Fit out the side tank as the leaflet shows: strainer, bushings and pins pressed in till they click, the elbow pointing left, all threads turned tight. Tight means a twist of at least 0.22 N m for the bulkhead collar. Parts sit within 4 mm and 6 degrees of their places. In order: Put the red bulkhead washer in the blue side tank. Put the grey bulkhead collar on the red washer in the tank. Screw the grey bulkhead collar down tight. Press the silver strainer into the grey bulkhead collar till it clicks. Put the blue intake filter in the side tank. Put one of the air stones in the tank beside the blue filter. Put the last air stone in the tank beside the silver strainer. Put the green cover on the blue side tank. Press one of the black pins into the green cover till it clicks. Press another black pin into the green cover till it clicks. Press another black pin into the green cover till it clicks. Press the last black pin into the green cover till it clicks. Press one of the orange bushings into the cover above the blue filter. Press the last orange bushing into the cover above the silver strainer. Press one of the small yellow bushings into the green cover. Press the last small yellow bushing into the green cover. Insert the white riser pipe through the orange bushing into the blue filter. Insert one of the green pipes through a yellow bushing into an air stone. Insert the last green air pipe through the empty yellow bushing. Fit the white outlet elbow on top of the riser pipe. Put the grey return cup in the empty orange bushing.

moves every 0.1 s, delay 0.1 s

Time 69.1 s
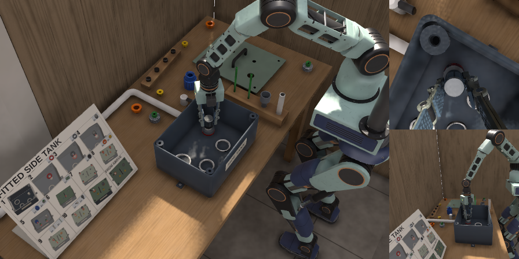C551 R513812513501600500599499517034e554669489

R500513500
R500513500
R500514500
hold
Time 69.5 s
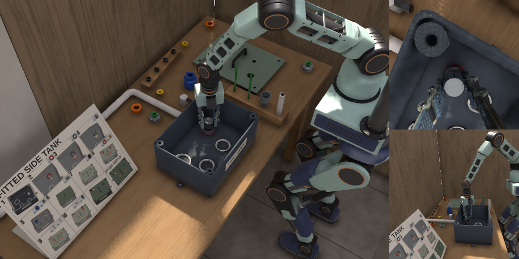C551 R513815513500600500599500517035e553671489

R500513500500500500500
hold
hold
R500509500
R500505500
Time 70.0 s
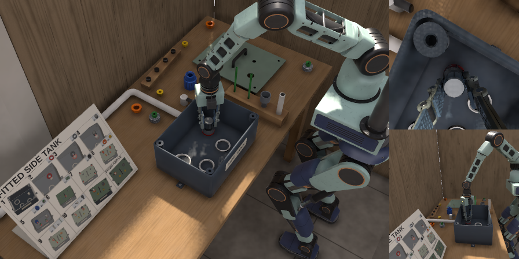C551 R513815513500600500599500517034e553671489

R500501500
R500498500
R500497500
hold
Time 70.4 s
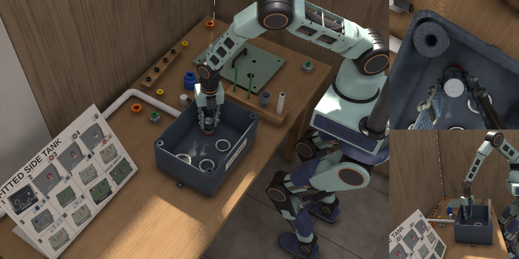C551 R513815513500600500599500517034e553671489

hold
R500497500500500500514
hold
hold
hold
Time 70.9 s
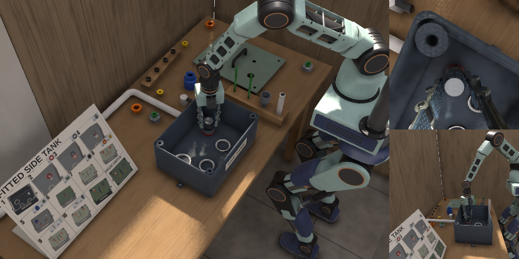C551 R513814513500600500599500517046e554670489

hold
hold
R500487500
R500473501
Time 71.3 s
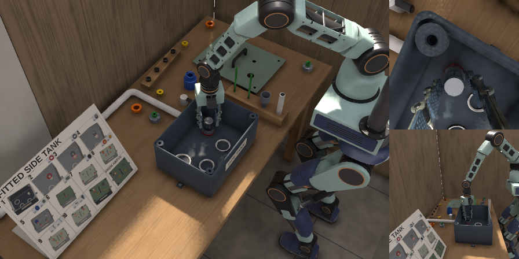C551 R513812513500600500599500517049e555669489

R499459504500498500500
R498452509500497500511
R495450517500495500500
R493454525500492499500
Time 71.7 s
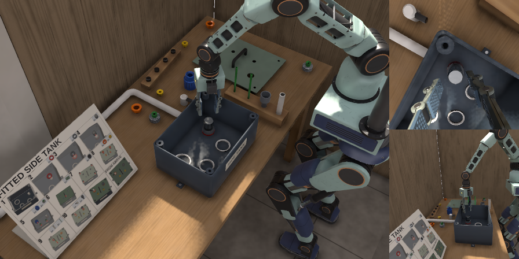C551 R513795516499600500598501520051e561660488

R489463536500488499500
R487474545500486499500
R486487550500484499500e492508526
R485498552500483500500
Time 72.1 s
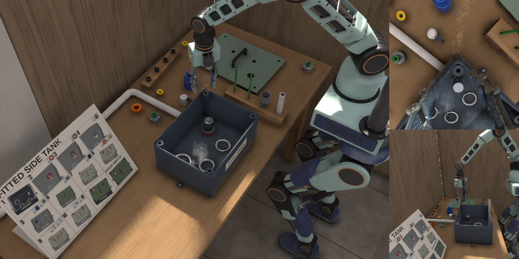C551 R507781535500600500591500541060e564655499

R485507552500484500500
R485514552500484500500
R486521548501484501500
R487525546501485501500
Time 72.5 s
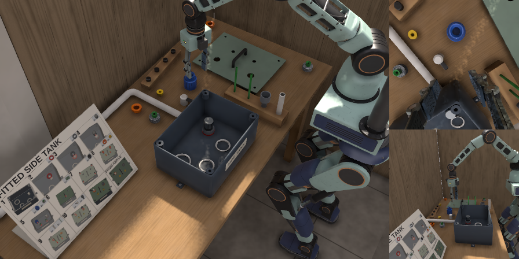C551 R501785554501600499580500560060e559663510

R488529543500486501500
R489530538500488501500
R492525527501491501500
R494518517501494501500
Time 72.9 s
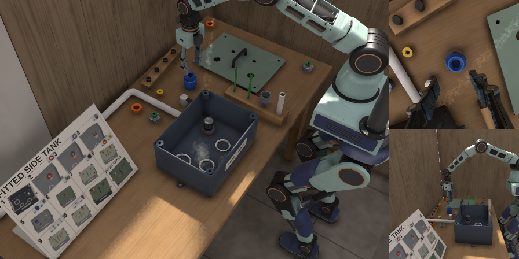C551 R496797572501600499567500574060e554677525

R496510508
hold
hold
hold
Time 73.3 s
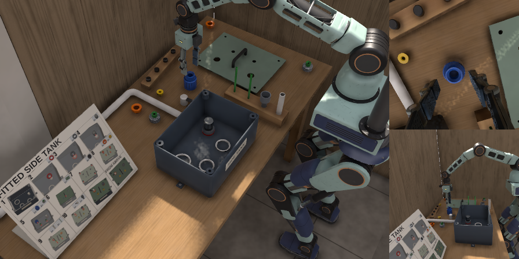C551 R495801575500600499564500577060e552683529

hold
R500509500500500500492
R500517500
R500521500
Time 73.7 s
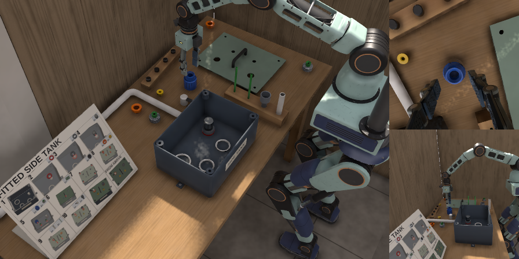C551 R495804575500600499564500577052e552685530

R500518500
R500516500
R500513500
R500508500
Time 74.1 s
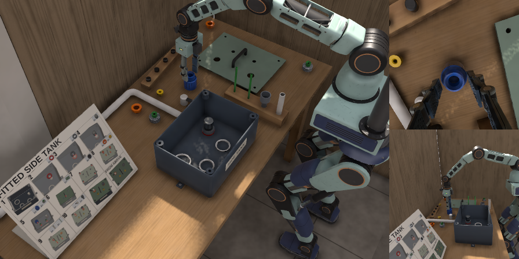C551 R495811575500600500564500577052e551689531

hold
hold
R500500500500500500460
R500500500500500500460
R500500500500500500460
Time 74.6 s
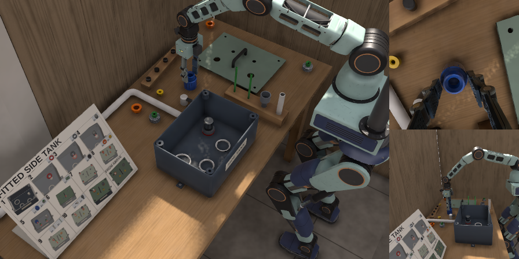C551 R495812575500600500564500577051e550690531

R500500500500500500460
R500500500500500500490
R500500500500500500490
R500500500500500500490
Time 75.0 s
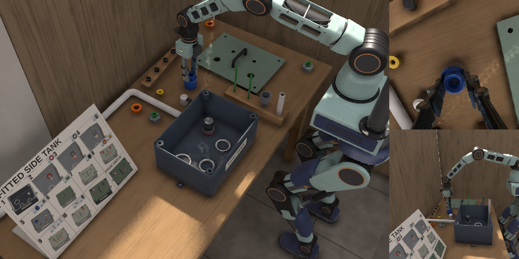C551 R495812575500600500564500577037e550690531

hold
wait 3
R500487500
R500472499
R499458494500499501500
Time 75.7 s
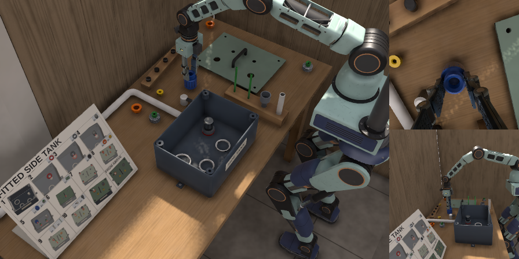C551 R495806575500600500564500577037e552686530

R499453487500497500500
R499453477500495499500e508468478
R498457468500494499500
R497463461500492499500
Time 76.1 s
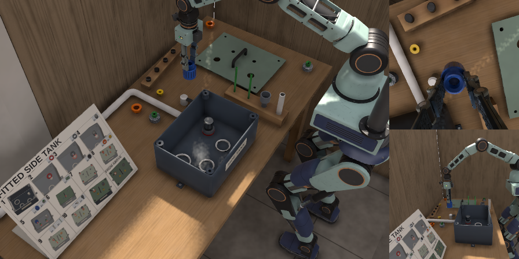C551 R495789568499600500560501580037e555675525

R497467458500491499500
R497470454499491499500
R497474452499490500500
R496477450500490500500
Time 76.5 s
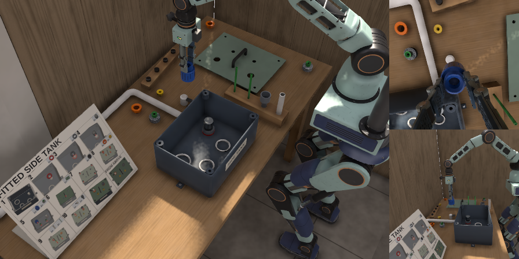C551 R493775549500600500549500587037e560663513

R496480449500490499500
R496483448500489499500
R497486449500489500500
R496489448499489500500
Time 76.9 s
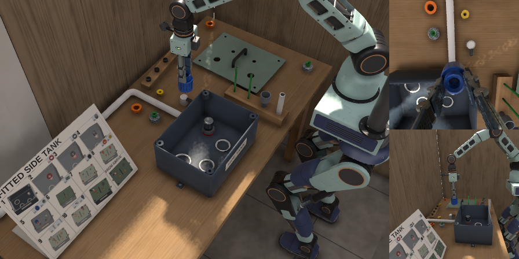C551 R492767527500600500534500594037e564655502

R496492446499489500500
R496497446500489500500
R496501445500489500500e501501476
R496508447499490500500
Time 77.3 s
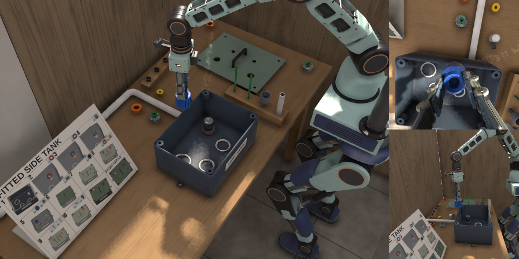C551 R490764503500600500518500598037e567653494

R496515450499490500500
R497526455500491500500
R498535461500492500500
R498542475500495500500
